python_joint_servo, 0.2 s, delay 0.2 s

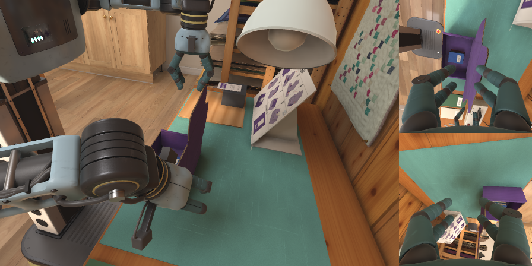R joints 37 52 -35 95 83 -74 -152, 535 -227 893, 24 51 -83, -97 13 -20, 45, tips 18 -31 131, 19 31 131, -19 31 131, -19 -31 131. L joints 88 20 -77 90 88 -103 -101, 472 39 1006, 0 0 -100, 99 17 0, 35, tips 18 26 131, 19 -24 131, -19 -25 131, -19 24 131. Torso joints 677. Base. Camera 601 -494 1246, -14 79 -59, 97 22 7
right.servo_j([0.648, 0.914, -0.606, 1.660, 1.455, -1.291, -2.651])
right.gripper.move(0.045)
right.move_thumb(0.018, -0.031, 0.131)
right.move_index(0.019, 0.031, 0.131)
right.move_middle(-0.019, 0.031, 0.131)
right.move_ring(-0.019, -0.031, 0.131)
left.servo_j([1.532, 0.357, -1.336, 1.569, 1.534, -1.796, -1.770])
left.gripper.move(0.035)
left.move_thumb(0.018, 0.026, 0.131)
left.move_index(0.019, -0.024, 0.131)
left.move_middle(-0.019, -0.025, 0.131)
left.move_ring(-0.019, 0.024, 0.131)
torso.move(0.677)
base.move(0.000, 0.000, 0.000)

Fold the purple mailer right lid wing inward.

right.servo_j([0.683, 0.857, -0.620, 1.589, 1.427, -1.270, -2.669])
right.move_ring(-0.019, -0.032, 0.131)
left.servo_j([1.520, 0.299, -1.357, 1.390, 1.484, -1.754, -2.078])
left.gripper.move(0.021)
left.move_thumb(0.018, 0.020, 0.130)
left.move_index(0.019, -0.018, 0.130)
left.move_middle(-0.019, -0.018, 0.130)
left.move_ring(-0.019, 0.018, 0.130)
